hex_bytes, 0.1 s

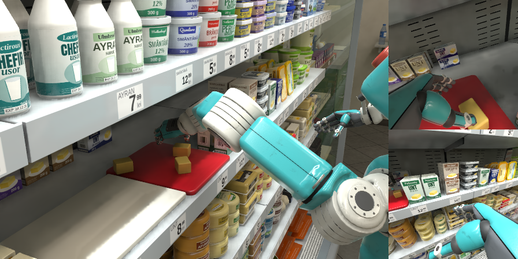R 326 351 960, -78 57 -26, -31 1 95, 63, tips 10 -8 81, 14 69 82, 3 70 83, -8 70 80, -19 69 68. L -51 360 942, 3 78 63, 97 12 -20, 54, tips 10 1 82, 14 -63 83, 3 -63 82, -8 -63 80, -18 -61 71. Camera 421, 0 34 94, 100 0 0

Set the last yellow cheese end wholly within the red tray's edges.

80080080080080080000080080080080080080080080080080080080080080080078E7837CA87B79C762233800800800800800800800800800800800800800800800
